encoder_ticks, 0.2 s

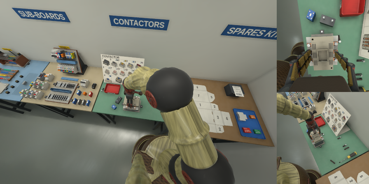R joints -55 13 38 95 0 34 -52, 325 430 122, 0 0 -100, 96 29 0, 92. Torso joints 261. Camera 34 226 933, 43 20 -88, 43 -90 0
1417,2192,2478,3132,2051,2435,1458,92,261

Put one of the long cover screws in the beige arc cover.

1405,2183,2460,3126,2050,2471,1403,92,261
